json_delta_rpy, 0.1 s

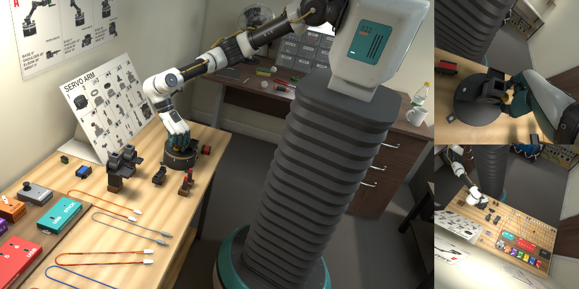R 298 -449 96, 0 1 -100, 5 100 1, 15, tips 9 26 125, 22 67 126, 7 45 69, -10 41 62, -21 41 56. Base. Camera 1099 76 758, -76 -35 -55, -51 84 17

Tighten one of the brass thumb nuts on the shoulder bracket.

{"arm": {"grip": 0.05, "thumb": {"thumb_x": -0.2, "thumb_y": 1.5, "thumb_z": -0.6}, "index": {"index_x": -0.5, "index_y": -1.6, "index_z": -0.6}}}
